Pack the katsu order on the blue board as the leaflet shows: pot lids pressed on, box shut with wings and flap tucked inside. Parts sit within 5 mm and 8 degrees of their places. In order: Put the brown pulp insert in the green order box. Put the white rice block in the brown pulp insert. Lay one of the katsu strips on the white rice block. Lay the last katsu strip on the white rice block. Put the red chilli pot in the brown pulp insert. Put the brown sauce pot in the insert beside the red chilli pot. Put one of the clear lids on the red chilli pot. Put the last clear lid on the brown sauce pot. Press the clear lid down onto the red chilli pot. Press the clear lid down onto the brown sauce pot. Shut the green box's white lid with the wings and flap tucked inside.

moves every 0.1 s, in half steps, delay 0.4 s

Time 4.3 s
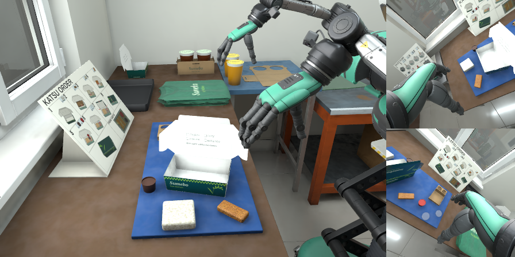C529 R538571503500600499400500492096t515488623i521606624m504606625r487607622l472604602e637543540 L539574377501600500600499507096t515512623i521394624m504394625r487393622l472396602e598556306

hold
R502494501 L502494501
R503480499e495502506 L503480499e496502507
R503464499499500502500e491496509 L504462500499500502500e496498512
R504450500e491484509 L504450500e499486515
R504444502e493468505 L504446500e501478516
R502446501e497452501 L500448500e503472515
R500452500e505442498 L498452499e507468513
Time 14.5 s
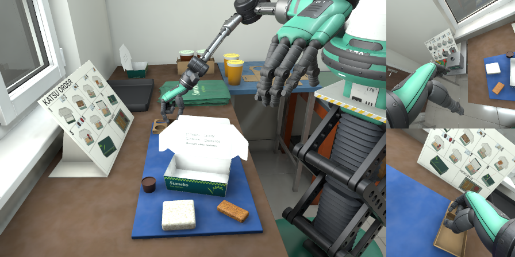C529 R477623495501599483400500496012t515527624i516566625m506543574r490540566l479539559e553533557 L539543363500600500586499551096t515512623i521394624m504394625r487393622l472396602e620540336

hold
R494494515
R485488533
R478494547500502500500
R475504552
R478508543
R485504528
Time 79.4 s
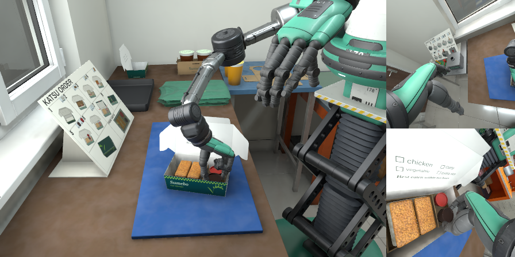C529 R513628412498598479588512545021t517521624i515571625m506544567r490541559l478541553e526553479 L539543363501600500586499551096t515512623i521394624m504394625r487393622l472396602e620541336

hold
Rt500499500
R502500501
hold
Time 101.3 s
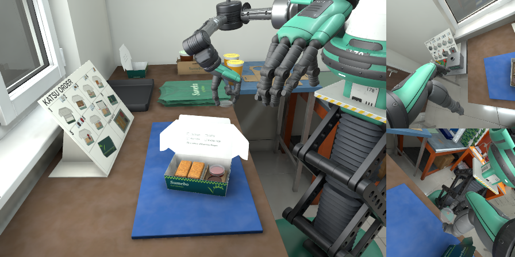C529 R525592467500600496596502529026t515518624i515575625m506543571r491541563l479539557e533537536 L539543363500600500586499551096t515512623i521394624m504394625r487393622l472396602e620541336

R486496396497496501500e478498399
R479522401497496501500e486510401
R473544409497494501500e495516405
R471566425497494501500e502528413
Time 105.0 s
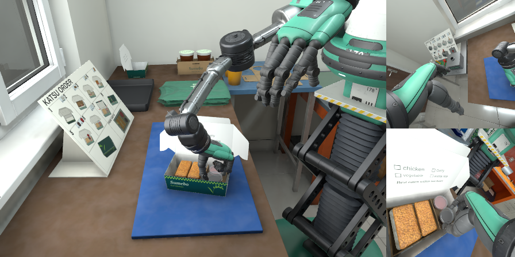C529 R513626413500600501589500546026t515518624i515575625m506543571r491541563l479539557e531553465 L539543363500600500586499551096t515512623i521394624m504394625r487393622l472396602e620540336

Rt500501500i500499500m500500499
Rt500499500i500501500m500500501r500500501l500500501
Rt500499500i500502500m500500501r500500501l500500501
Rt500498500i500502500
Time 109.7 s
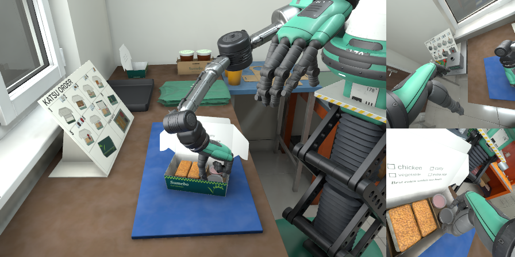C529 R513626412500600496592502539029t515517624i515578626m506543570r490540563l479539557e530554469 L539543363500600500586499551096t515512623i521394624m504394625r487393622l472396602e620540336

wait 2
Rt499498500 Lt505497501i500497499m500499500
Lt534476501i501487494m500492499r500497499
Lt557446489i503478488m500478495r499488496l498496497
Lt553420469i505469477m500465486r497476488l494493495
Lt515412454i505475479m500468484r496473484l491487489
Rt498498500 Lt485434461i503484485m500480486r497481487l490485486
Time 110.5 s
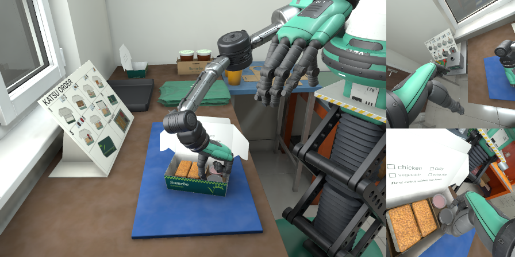C529 R513626412500600496592502539031t516515624i515579626m506543570r490540563l479539557e530554469 L539543363500600500586499551096t518510624i521393624m504393625r487393622l472396602e620540336

Li501493493m500490491r498488490l494489489
Lt487488494i500499499m501497496
Lt496503506i501504504m500518512r500507505l499498498
Lt492511514i502513511m501575517r502550520l502521512
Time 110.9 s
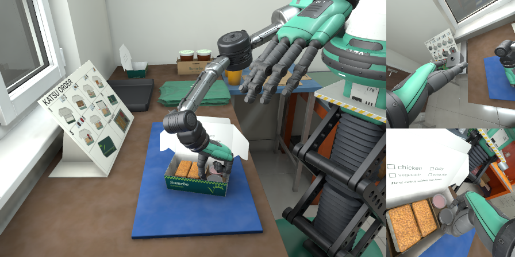C529 R513626412500600496592502539031t516515624i515579626m506543570r490540563l479539557e530554469 L539543363500600500586499551045t577419588i526363604m504355611r484366608l466388597e620540336

Lt484517516i503519515m501605481r506593498l510564507
Lt475517513i502524515m501583445r507590452l516579475
Lt478511506i501514509m501536447r504552442l512554451
Lt485506500i500510504l507517457
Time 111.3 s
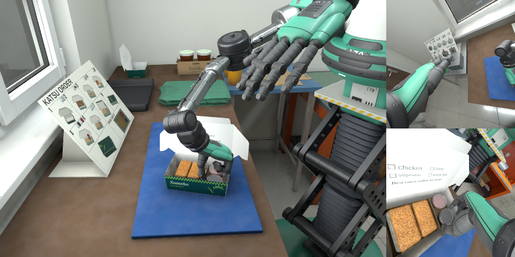C529 R513626412500600496592502539031t516514624i515579626m506543570r490540563l479539557e530554469 L539543363500600500586499551024t559401580i527362604m504362614r483365607l462382592e620540336

Lt494505496i499505502m500500493l503500484
Lt502507497m500499495r500499494l501499495
R500490500t498499500 L497508505500502500500
R500472500 L494524515501508498500r500499497e506496497
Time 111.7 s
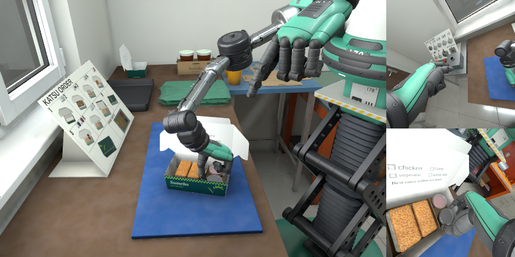C529 R513626412500600496592502539031t516514624i515579626m506543570r490540563l479539557e530554469 L539543363500600500586499551000t533413600i529385620m506460570r490464567l477464565e620540336

R499452502500506500500 L491544527503516495500e506500497
R499436506500518500500e477468535 L487562538505524491500e502514501
R500426513501530498500t500501500m500500502r500500502l500500501 L484576548503530490500
R500422522501536498500t501501500m500500503l500500502 L481580553503532490500
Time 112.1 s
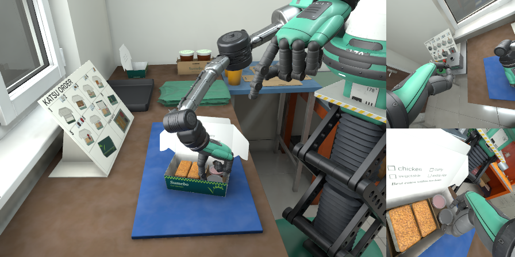C529 R513625412500600496592502539031t516514624i515579626m506543570r490540563l479539557e530553469 L538544364501600501587499550000t533421595i528390622m506460564r490463559l478462555e620541336

R501426532501536498500r500500502 L481582553504534488500
R500430538501538498500m500500502r500500502 L482582552504534488500
R499436540502538496500l501500501 L482580552502534488500
R499440545502538496500e492474577 L483578550500534487500
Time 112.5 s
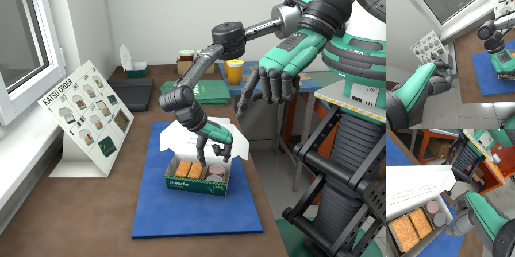C529 R513611414499600496597502525032t514514624i515579626m506543571r490540564l478539557e526548476 L536558372507600502594493534000t533421595i528390622m506460564r491463559l478462555e620543336

R501446550501536498500 L483576550499536488500
R501452555501538498500 L483578550499536488500
R502458557501538498500 L484578553499534488500
R501466564502538496500 L484580553499534488500
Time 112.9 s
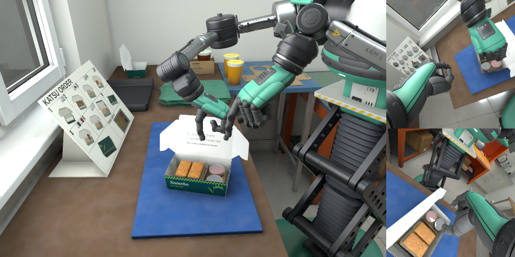C529 R513597422500600497600500499031t515514624i515579626m506543574r490540566l479539559e522543492 L532575383517598501598483509000t533421595i528390622m506460564r491463559l478462555e616550340

R501480568502536496500 L483582554497534489500e467518537
R500494570501536498500 L482584556497534489500e465516541
R497512571501538498500 L484578553496532491500
R496532570501538498500 L487570547497526492500
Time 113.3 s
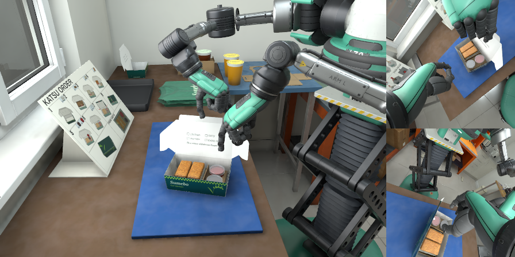C529 R513587434499600498596500472031t515515624i515579626m506543574r490540566l479539559e523539510 L529591394526596494595474485000t533421595i528390622m506460564r491463559l478462555e610556346

R496546561501534498500 L491554536497520494500
R495552549501530498500 L494538524497514496500
R494546537501526498500 L495520513
R494534524500518500500
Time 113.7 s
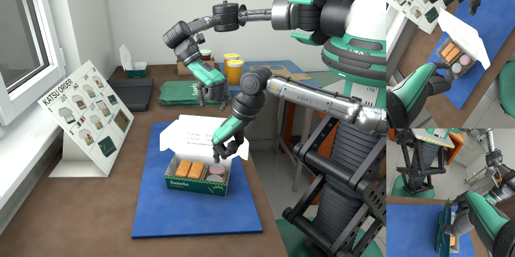C529 R513587448501600499585499447031t515515624i515579626m506543574r490540566l479539559e529537528 L526608405531594485586465463000t533421595i528390622m506460564r491463559l478462555e603560355

R497520514500510500500 L500500500
hold
R500502500
hold
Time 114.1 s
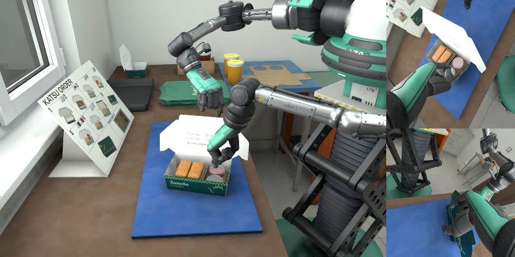C529 R511597458502600500572498430031t515515624i515579626m506543574r490540566l479539559e536538540 L525615409532593481582463457000t533421595i528390622m506460564r491463559l478462555e599563361

hold
hold
hold
hold
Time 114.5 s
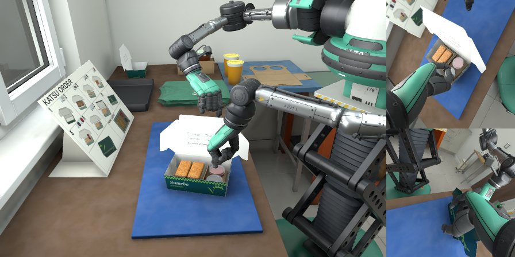C529 R511599459502600500570498428031t515515624i515579626m506543574r490540566l479539559e537538541 L525615409532593481582463457000t533421595i528390622m506460564r491463559l478462555e599563361

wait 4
L504510513
L508520529
L509524534
L507522530
L504524518
L502524505
L501524498
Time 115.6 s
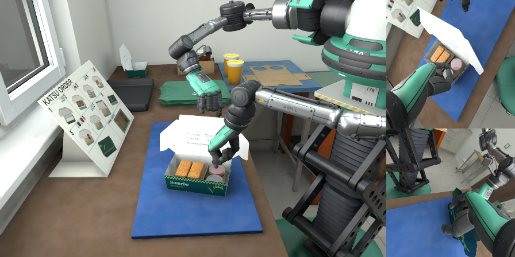C529 R511599459502600500570498428031t515515624i515579626m506543574r490540566l479539559e537538541 L525617412532593481582463457000t533421595i528390622m506460564r491463559l478462555e599564362

L504528497
L504532497i501498499
L505536496i501497498
L505534496i502496498
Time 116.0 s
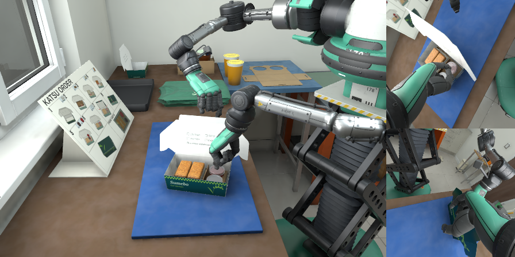C529 R511599459502600500570498428031t515515624i515579626m506543574r490540566l479539559e537538541 L526622416531593481583464457000t533421595i528391622m506460564r491463559l478462555e599566364

L507530495
L507514495i502496499
L507498495
L503486495i502497499
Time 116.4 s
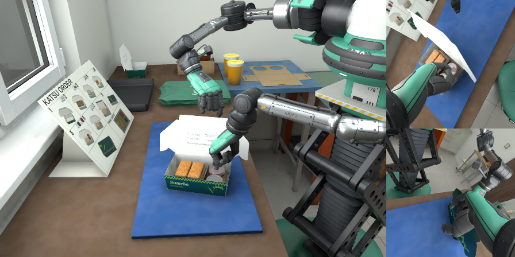C529 R511599459502600500570499428031t515515624i515579626m506543574r490540566l479539559e537538541 L525623417528595484584468456000t533421595i528394622m506460564r491463559l478462555e600567363

L499478488i501497499
L494476472i500498500
L493484453i499500501
L489498447i499502501
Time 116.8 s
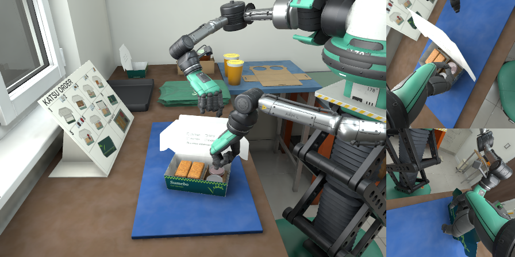C529 R511599459502600500570499428031t515515624i515579626m506543574r490540566l479539559e537539541 L526622416529594484584467456000t533421595i529391621m506460564r491463559l478462555e600567363

L489508452
L493518470
L497522487e502500496
L501524498
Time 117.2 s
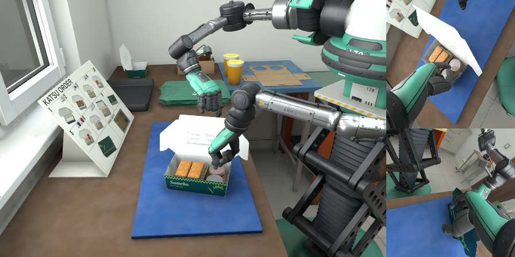C529 R511599459502600500570498428031t515515624i515579626m506543574r490540566l479539559e537538541 L525619411532593481582463457000t533421595i529388621m506460564r491463559l478462555e600565361

L503524499
L504530497
L504534497i500497499
Li500497499
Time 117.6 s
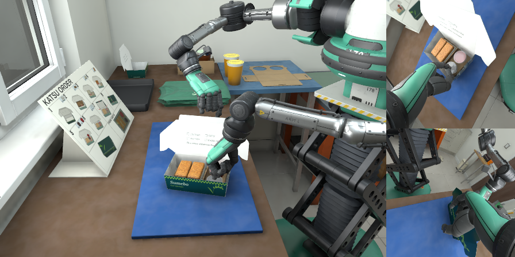C529 R511599459502600500570498428031t515515624i515579626m506543574r490540566l479539559e537538541 L523622404532593482582463457000t533421595i529391622m506460564r491463559l478462555e601565360

hold
L506518497
L506502497i500495499
L505490498i500495499
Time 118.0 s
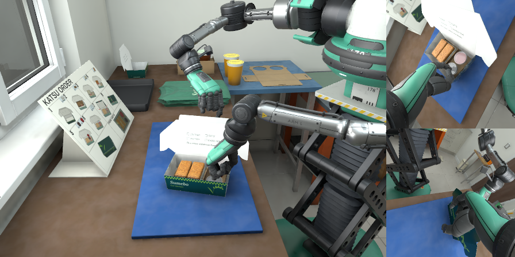C529 R511599459501600500570499428031t515515624i515579626m506543574r490540566l479539559e537538541 L523623404528594484584467456000t533422595i529394622m506460564r491463559l478462555e602565359

L503478504i500495498
L503470515i500498499
L505470525i500501500
L507476526i500502501
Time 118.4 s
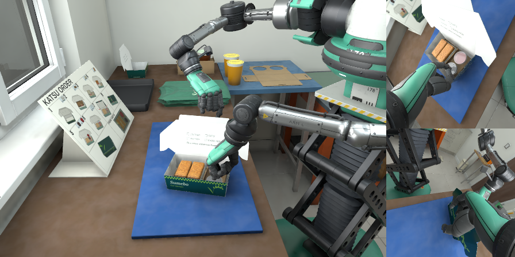C529 R511599459502600500570499428031t515515624i515579626m506543574r490540566l479539559e537539541 L523622404529594484583467456000t533422595i529392622m506460564r491463559l478462555e602565359

L505482521i500502501
hold
hold
hold
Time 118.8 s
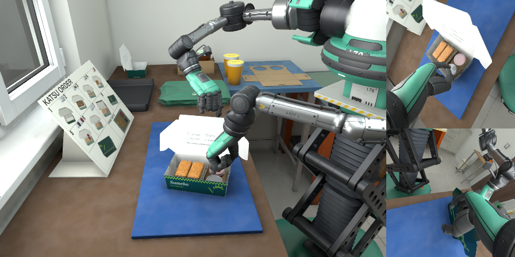C529 R511599459502600500570498428031t515515624i515579626m506543574r490540566l479539559e537539541 L524618406532593482582463457000t533422595i529388620m506460564r491463559l478462555e600563360

hold
hold
hold
hold
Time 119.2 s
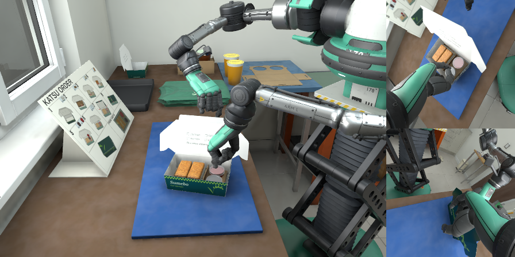C529 R511599459502600500570498428031t515515624i515579626m506543574r490540566l479539559e537539541 L525615409532593481582463457000t533422595i529390621m506460564r491463559l478462555e599563360

R494502503501506498500t500505500i500496500 L509480505499504506500
R486504506505514496500t500503500m500500499r500500499 L518456509496508512500
R478506509507524490500i500498500m500501500r500500501 L527430518494510520500
R472508510509528487500t500502500i500497500r501500500 L534414526492514525500
R469512511509532487500t500503500i500496500m500500499r500500499l500500499 L540408536492516529500e514472469
R470512509509534487500t500501500i500498500m500500501r500500499l500500501 L545414544492518532500
R469512509509534487500i500501500r499500500l500500501e495498493 L554438548493516530500
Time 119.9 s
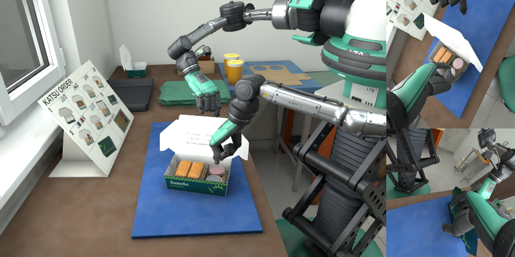C529 R509600460503600501566498425027t515517624i515576626m506543574r490540566l479539559e537539541 L526611410528594479583466455000t533422595i529390621m506460564r491463559l478462555e601562358

R470512507508534484500r500500501l500500501e495496493 L560466545492516528500
R470510507506534485500 L567510537492516528500
R470512505506534485500 L567550528493516530500
R471512503504532484500 L553584514495516531500
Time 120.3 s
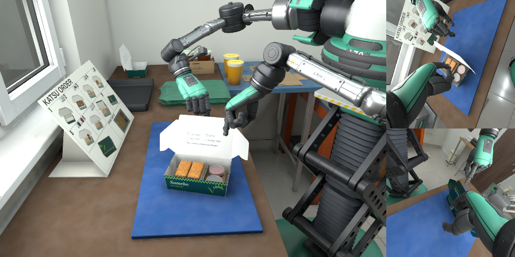C529 R504602462514599505548498412023t515519624i515573626m506543573r490540565l479539559e536540540 L533593416504596472583481447000t533422595i529390621m506460564r491463559l478462555e604557352

R471512503504532484500 L536600500496516529500
R472512501502534483500 L514600491497512523500e564536486
R472514501502534483500 L496586487499508515500e544524493
R472514501501534485500 L487562486e523516499
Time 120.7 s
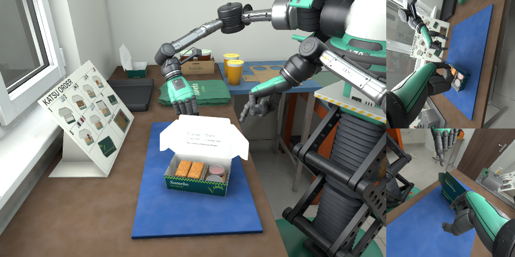C529 R498604463527596505524498403025t515519624i515575626m506544574r490540566l479539560e535540538 L546593424480593468579496439000t533421595i529390621m506460564r491463559l478462555e610561348

R473516500499534484500 L488540489e511510501
R474514498498534483500 L494518495499500502500e504504500
R476514494497534485500
R475514492497534485500 L501500498
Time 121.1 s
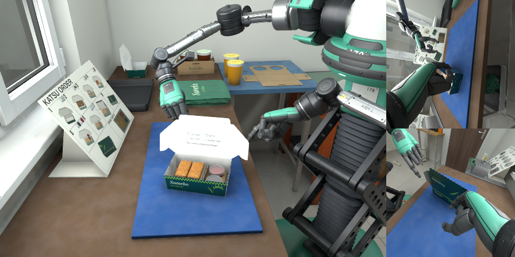C529 R492606463540592499500498400025t515519624i515575626m506544574r490540566l479539560e533541536 L549613423462587469573508432000t533422595i529390621m506460564r491463559l478462555e623568345

R476514490495534484500
R480516487494534486500
R481516485494534486500
R482514482492534485500
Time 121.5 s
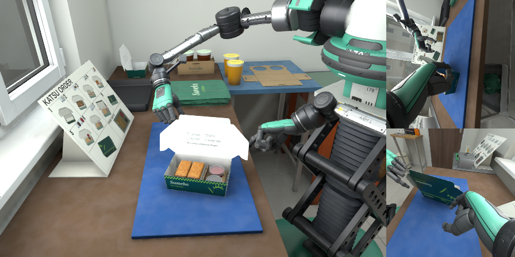C529 R487610462549586487476499403025t515519624i515575626m506544574r490540566l479539560e533544535 L547618422461587469573509432000t533422595i529390621m506460564r491463559l478462555e624570345

R484514478491532486500
R490514477490530488500
R493512478491528491500
R498508483495520493500
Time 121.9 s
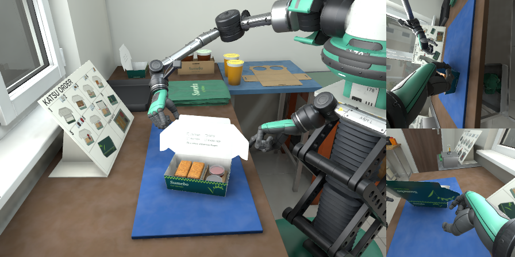C529 R482613459554579471453500412025t515519624i515575626m506544574r490540566l479539560e533546534 L547618422461587469573509432000t533422595i529390621m506460564r491463559l478462555e625570345

R499504488496514495500e508512506
hold
hold
hold
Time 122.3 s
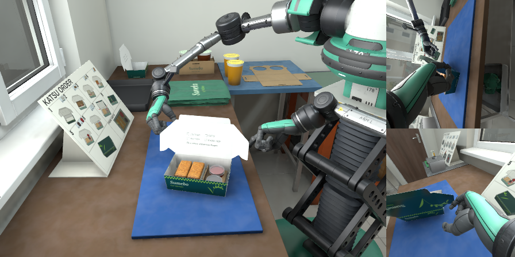C529 R480615454553572454435500424025t515519624i515575626m506544574r490540566l479539560e534549534 L547618422461587469573509432000t533422595i529390621m506460564r491463559l478462555e625570345

R500500500
hold
hold
hold
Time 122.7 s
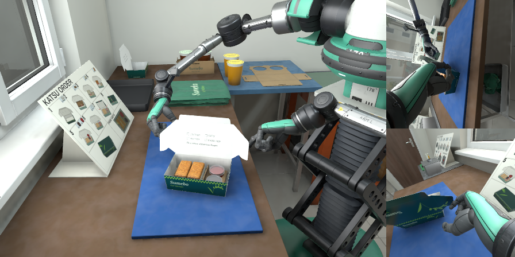C529 R479616452551570450430500428025t515519624i515575626m506544574r490540566l479539560e535550535 L547618422461587469573509432000t533422595i529390621m506460564r491463559l478462555e625570345

R496498503 L499494493
R491496504501502503500 L497490485
L495488475
L492492471502502501500
L486494466502510501500
R501498498 L478494464500516500500
R496496491 L472492467500516500500
R490496481e496514487 L470492471500516500500
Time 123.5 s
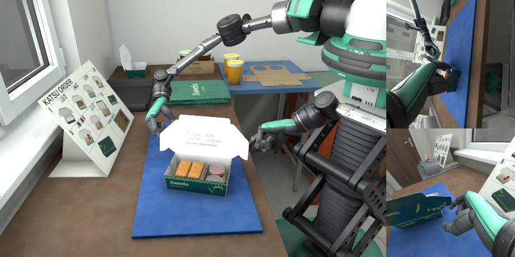C529 R478615453550570450430499429025t515519624i515575626m506544574r490540566l479539560e535550535 L546617419461587469573509432000t533422595i529390621m506460564r491463559l478462555e626568344

R490496475 L465494475500516500500
R496496473 L464496479500514500500
R497492471 L464496486500514500500
R502492470 L468496492502512501500
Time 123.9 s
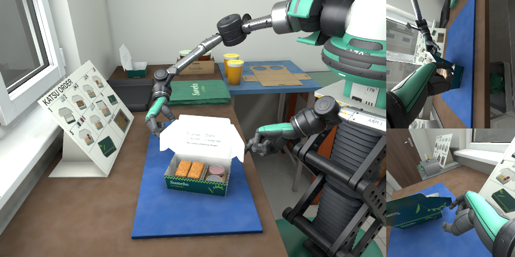C529 R478615452550571450430499429025t515519624i515575626m506544574r490540566l479539560e535550535 L542615412458587473566509426000t533422595i529390621m506460564r491463559l478462555e628562339

R508490471 L473498495502510501500
R516488474 L480500499500508500500
R520486479 L489500499
R522488484
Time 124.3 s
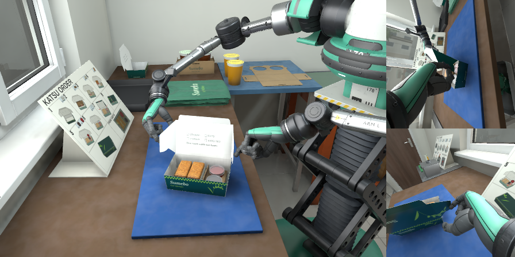C529 R476614446550570450430499429025t515519624i515575626m506544574r490540566l479539560e534552532 L535615408455587478558509419000t533422595i529390621m506460564r491463559l478462555e626556338

R523490490
R522492493
R518494496
R513494496498500499500
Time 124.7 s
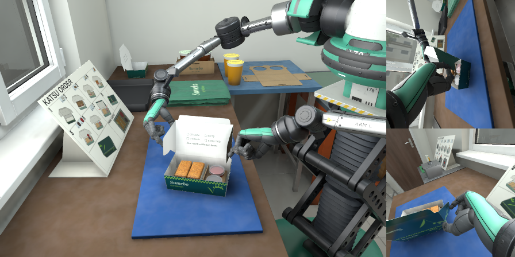C529 R479612441550570450430499429025t515519624i515575626m506544574r490540566l479539560e533552532 L530614408454587481553509416000t533422595i529390621m506460564r491463559l478462555e622554338

R508496497
hold
hold
hold
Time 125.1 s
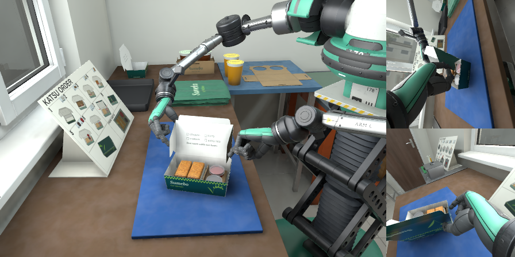C529 R483610439550571450430499429025t515519624i515575626m506544574r490540566l479539560e534550534 L530614408454587481553509416000t533422595i529390621m506460564r491463559l478462555e623554338

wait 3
R500500496
R500500491 L502502501
R498502483 L502504496
R496502478 L501502494
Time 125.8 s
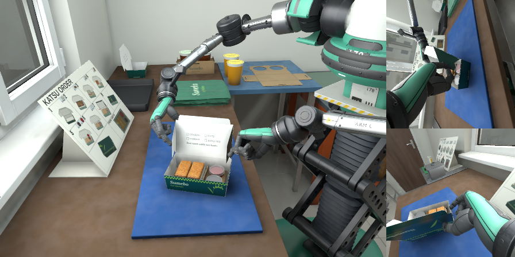C529 R484610439550570449430499429025t515519624i515575626m506544574r490540566l479539560e535550535 L530615408454587481553509416000t533422595i529390621m506460564r491463559l478462555e623554338

R497504476 L500500491
R497504480t500501500 L498500490
R497506485 L498500490
R496508487 L498502490
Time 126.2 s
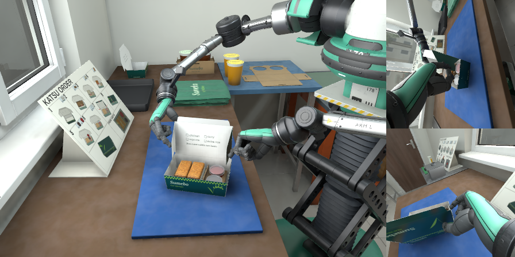C529 R484610436550570449430499429025t515519624i515575626m506544574r490540566l479539560e534551533 L531615407454587481553509416000t533422595i529390621m506460564r491463559l478462555e623554338

R497508487 L498502490
R498506490 L501502489
R497504494 L515492488
R497502494 L531480487498498499500
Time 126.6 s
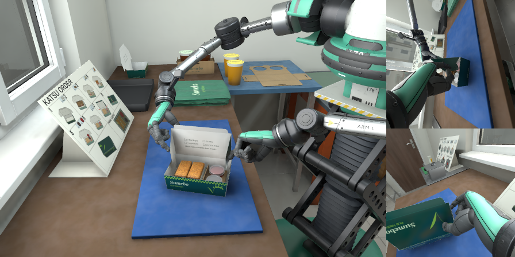C529 R483611433550570449430499429025t515519624i515575626m506544574r490540566l479539560e533552530 L530615405454587481553509416000t533422595i529390621m506460564r491463559l478462555e623553337

R495498493 L540456487492488498500e529480483
R490498493 L538436488486480497500
R488500494 L514418494482474495500
R490500493 L487408503480470494500
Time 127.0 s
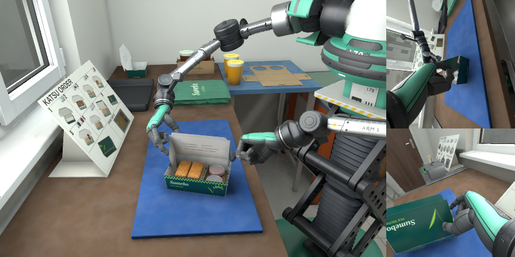C529 R482613431550570449430499429025t515519624i515575626m506544574r490540566l479539560e532553528 L532615403454587480553509416000t533422595i529390621m506460564r491463559l478462555e625552336

R490500493 L466408509480468494500
R493500496 L451416513479466493500
R496500498 L436430514480466492500e391456559
Re495492497 L427446519480468492500
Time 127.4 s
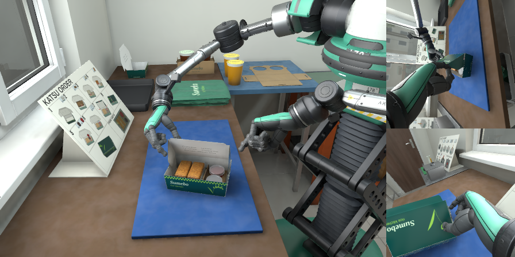C529 R481613429550570449430499429025t515519624i515575626m506544574r490540566l479539560e531554525 L538601400460585466565500424000t533422595i529390621m506460564r491463559l478462555e628548334

L424478521481470493500
L427510523484472492500
R500502500 L436540519486476493500
L447554515488478494500
